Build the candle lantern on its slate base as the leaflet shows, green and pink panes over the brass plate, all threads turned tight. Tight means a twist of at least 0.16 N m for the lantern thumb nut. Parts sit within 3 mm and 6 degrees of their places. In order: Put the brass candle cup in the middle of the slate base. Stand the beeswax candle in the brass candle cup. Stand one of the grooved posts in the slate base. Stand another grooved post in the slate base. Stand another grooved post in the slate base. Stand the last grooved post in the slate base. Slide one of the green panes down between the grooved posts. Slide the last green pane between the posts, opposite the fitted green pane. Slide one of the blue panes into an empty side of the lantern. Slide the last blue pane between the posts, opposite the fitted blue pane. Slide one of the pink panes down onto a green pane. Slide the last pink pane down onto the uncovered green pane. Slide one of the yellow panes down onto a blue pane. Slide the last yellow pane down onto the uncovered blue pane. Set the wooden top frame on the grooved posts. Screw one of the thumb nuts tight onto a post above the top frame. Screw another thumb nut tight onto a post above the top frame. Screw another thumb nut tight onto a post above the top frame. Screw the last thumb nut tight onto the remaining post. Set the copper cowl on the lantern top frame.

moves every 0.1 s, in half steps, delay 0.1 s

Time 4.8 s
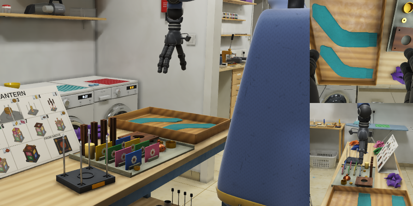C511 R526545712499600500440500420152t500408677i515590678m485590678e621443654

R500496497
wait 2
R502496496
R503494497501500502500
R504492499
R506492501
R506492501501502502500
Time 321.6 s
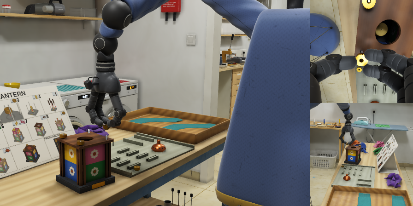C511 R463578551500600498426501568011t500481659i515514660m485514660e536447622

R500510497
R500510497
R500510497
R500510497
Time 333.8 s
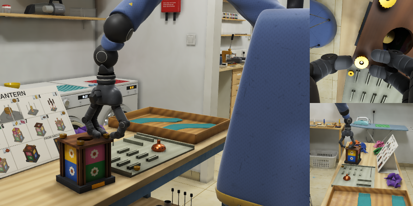C511 R463588551500600499413500549027t500474659i515524660m485524661e535427596

Rt500504500i500495500m500494499
R500498497500502500500t500503500i500495500m500494499
Rt500498500i500495500m500495500
R500498497500502500500i500495500m500495500
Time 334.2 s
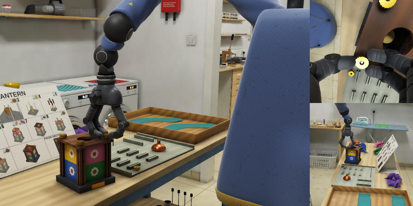C511 R464588551500600499413500550016t500479659i515518660m485517660e535427596

R500498497500504500500i500495500m500501500
R500498497500504500500i500495500m500501500
R500498497500514500500t500503499i500499499m500498499
R502498496500526500500t500506498i500498498m500495498
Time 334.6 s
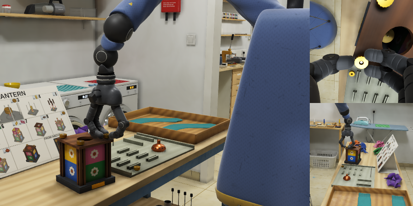C511 R463588551500600499415500552016t500477659i515514660m485516660e535427596

R502498496500544500500t500508497i500496497m500493497
R500498497502562499500t500507497e495516519
R500498497502580499500t500505498
R499498496502594499500t500505497i500495498e495524529
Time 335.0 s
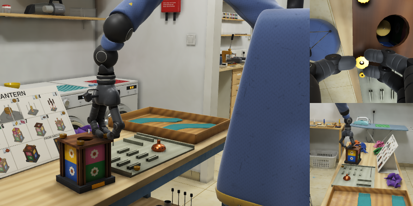C511 R463588551500600499439501579011t500480658i515514659m485513660e535429600

R497496497500600500500
R497496497500604500500
R497498497502604499500i500496498e492530532
R497498497502604499500
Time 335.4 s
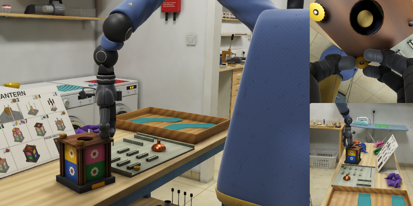C511 R463588551500600498507502600011t500480658i515513659m485513660e534435607

R497498497502604499500
R497496497502602499500e494528528
R497496497502602499500
R497496497502604499500e493528523
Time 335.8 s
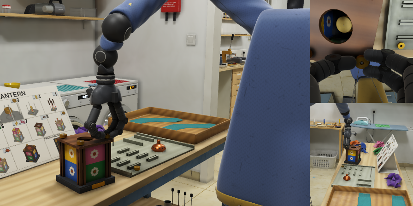C511 R463588551500600499573501568011t500480658i515513660m485514660e533441613

R496498498502604499500
R497496500502602499500m500494497
R497496500502602499500e496530524
R499498498502604499500
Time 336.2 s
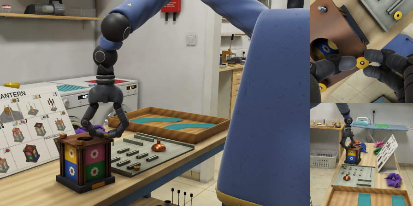C511 R463588551500600499600500510011t500481657i515514660m485514660e532447618

R499496498502604499500e496528521
R499496498500602500500t500504498
R499496498500602500500e496528521
R499496498502602499500i500495497
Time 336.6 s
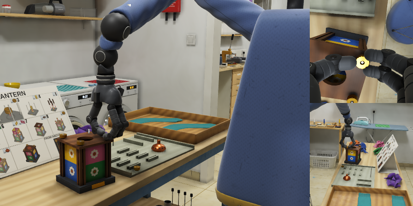C511 R463588552500600499580499440011t500481657i515514660m485514660e532452623

R499496498502604499500
R499498498502604499500e495528517
R499498498502604499500
R499496498502602499500
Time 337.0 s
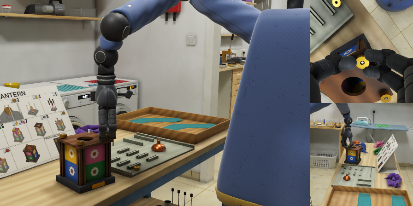C511 R463588552500600499509499400011t500481657i515514660m485513660e531458627

R499496498500600500500e498526517
R499496498500598500500
R500496497500598500500
R500498497502598499500e496528514
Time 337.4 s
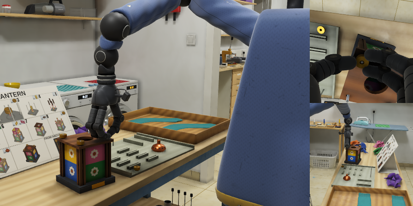C511 R464588552499600499441499420011t500480658i515514660m485513659e530463630

R500496497500598497500
R499496496500600500500e496524511
R500496497500600500500
R500496497500596500500e498520510
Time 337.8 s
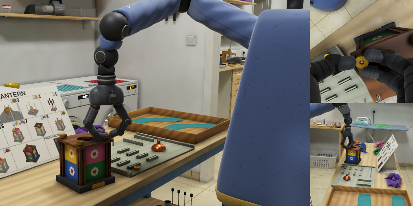C511 R464588551500600499405499469011t500480658i515514659m485512659e529469632

R500496497502566499500
R499496496500528500500
hold
Ri500496498m500497498
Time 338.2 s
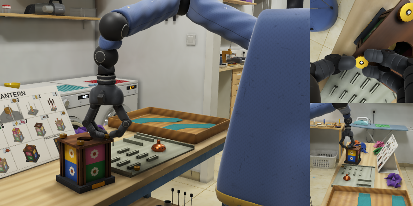C511 R464588551500600499401500517011t500480658i515513659m485512659e529471633

Rt500504498
Rt500502499i500499499m500499499
Rt500499500i500501500m500501500
R500496497500498500500t500498500i500502500m500502500
R500496497500496500500t500497500i500503500m500503500
R500498497500492500500t500496500i500504500m500504500
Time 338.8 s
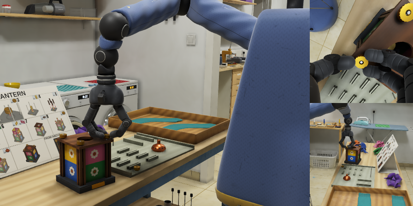C511 R464588551500600499401500516014t500478658i515515660m485514660e529471633

R500498497502488499500t500494500i500509500m500511500
R500498497500472500500t500497500m500509500
R500498497500454500500t500499500
R502498499500432500500e505486496
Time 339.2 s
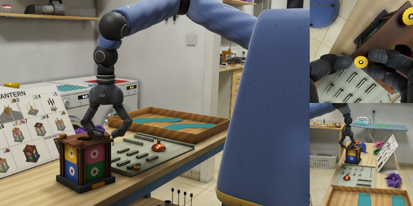C511 R463588551500600499400500505027t500473658i515522660m485523660e529471633

R502498499500412500500
R502498499501402502500e505478491
R499498498501400502500
R499498498500400500500e504480492
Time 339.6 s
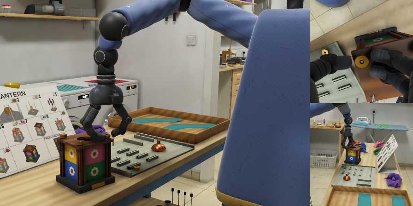C511 R464588552500600499414499449029t500473658i515524660m485525660e530467631

R499498498500400500500e505476491
R499496498498400501500
R500498497500400500500e505478491
R499496498500400500500
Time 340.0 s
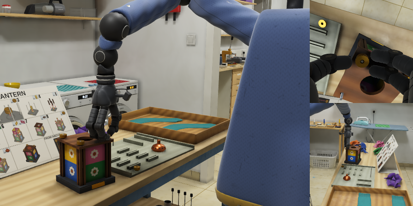C511 R463588552500600499469499405029t500473658i515524660m485525660e530462629

R499498498500400500500e503474485
R500498497498400501500
R499496496498400501500e505474483
R499498496500400500500
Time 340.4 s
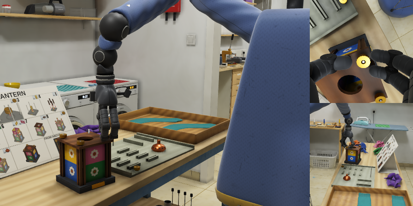C511 R463588552500600499540499408029t500473658i515524660m485525660e531456625

R499498496501400502500
R500498497500400503500e505476483
R500498497498400501500
R500496497500400500500
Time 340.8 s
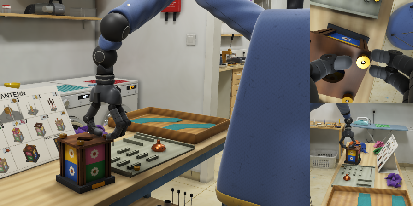C511 R463588552500600499591500458029t500473658i515524660m485525660e532451621

R501498494500400500500e502476480
R501498494498400501500
R502496496498400501500e505472478
R503498497500398500500
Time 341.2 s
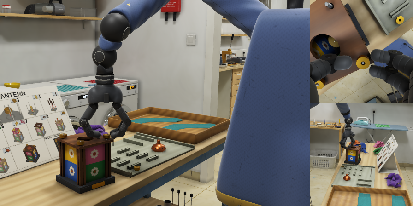C511 R463588551500600499598500520029t500473658i515524660m485525660e532445617

R502496496501396502500
R502498496498396501500e503476475
R500498497498396501500
R502498499498396501500
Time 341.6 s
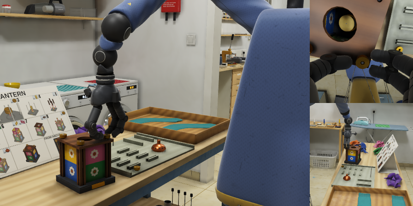C511 R463588551500600499551501586029t500473658i515524660m485525660e533439611

R502498496498396501500e505476471
R503498497500396500500
R503498497500396500500
R502496499498394501500e502476470
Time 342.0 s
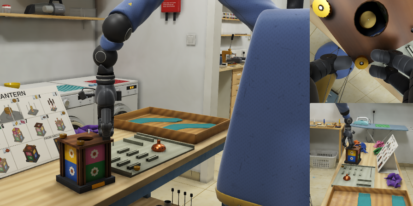C511 R463588551500600499478501597029t500473658i515524660m485525660e534433604

R502498499498394501500
R502496499500418503500
R502498499500458500500
hold
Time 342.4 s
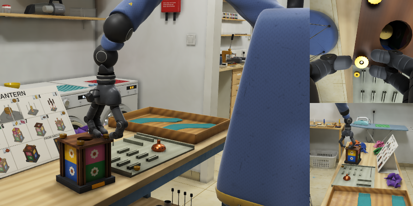C511 R464588551500600499420500560029t500473658i515524660m485525660e535428598

R499498496500500500500
R499498496
Rt500506500i500495500m500496500
R501498494
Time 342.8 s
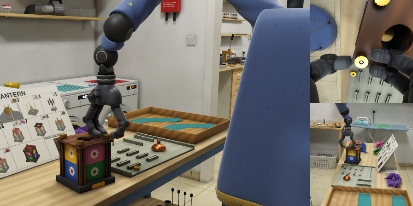C511 R463588551500600499417501555029t500473658i515524660m485525660e535427597

R501498494500502500500m500496500
Rt500503500i500495500m500496500
R500498497500502500500m500496501
Rt500497500i500495500m500496500
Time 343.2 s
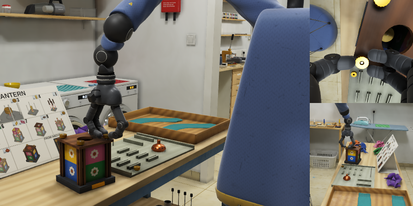C511 R463588551500600499417501556018t500479658i515519660m485520660e535428597

R500498497500504500500i500495500m500495500
Ri500495500m500495500
R500498497500512500500t500501500i500501500m500500499
R502498496502526499500t500504499i500499499m500499499
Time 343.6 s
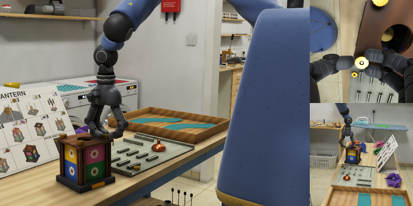C511 R463588551500600499418501558016t500477658i515514660m485516660e535428598

R502498496502544499500t500507498i500497498m500497498
R500498497501562502500t500508497i500495497m500495497e497516518
R500498497501578502500
R500498497502592499500t500506498i500495498m500493498
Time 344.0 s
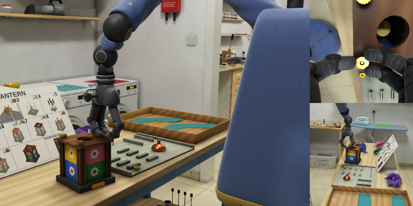C511 R463588551500600499434501575012t500480658i515513659m485516660e535430600

R497498497500600497500e494530533
R497498497500604500500
R499498496501604502500i500495498
R500498497502602499500e493530529
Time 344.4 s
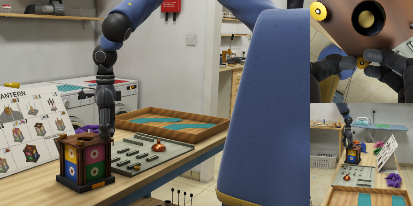C511 R463588551500600499504501600010t500481658i515512659m485515660e534435607

R499498496502602499500
R499498496502604499500
R500500497502604499500e493532529
R500500497502604499500
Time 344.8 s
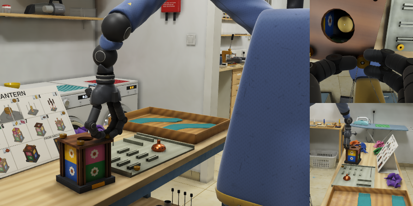C511 R463587551500600499571501571010t500481658i515513660m485515660e533441613

R499498496502602499500e493530523
R499498496500602500500
R497498497502604499500e495530522
R497498497502604499500
